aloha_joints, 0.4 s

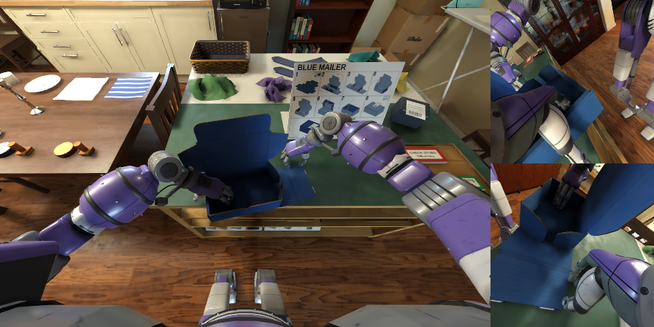R joints 52 39 -51 76 78 -70 -65, 459 -201 19, -1 -17 -99, 10 98 -17, 30, tips 15 24 124, 21 70 126, 4 69 126, -13 70 122. L joints 26 43 -41 112 66 -70 -52, 303 114 22, 0 7 -100, 4 100 7, 96, tips 15 13 123, 21 -106 124, 6 -106 126, -12 -107 121. Torso joints 515. Base. Head 0 57. Camera 101 0 577, 54 0 -84, 0 -100 0
[0.460, 0.753, -0.715, 1.954, 1.154, -1.214, -0.909, 1.00, 0.015, 0.013, 0.123, 0.021, -0.106, 0.124, 0.006, -0.106, 0.126, -0.012, -0.107, 0.121, 0.911, 0.688, -0.884, 1.330, 1.368, -1.214, -1.129, 0.31, 0.015, 0.024, 0.124, 0.021, 0.070, 0.126, 0.004, 0.069, 0.126, -0.013, 0.070, 0.122, 0.515, 0.000, 0.000, 0.000, 0.000, 0.999]

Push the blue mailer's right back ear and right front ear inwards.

[0.464, 0.750, -0.721, 1.950, 1.137, -1.221, -0.898, 1.00, 0.015, 0.012, 0.123, 0.021, -0.106, 0.124, 0.002, -0.103, 0.125, -0.012, -0.107, 0.121, 0.811, 0.803, -0.854, 1.497, 1.363, -1.166, -1.031, 0.31, 0.015, 0.025, 0.124, 0.021, 0.069, 0.126, 0.004, 0.069, 0.126, -0.013, 0.070, 0.122, 0.515, 0.000, 0.000, 0.000, -0.001, 0.999]
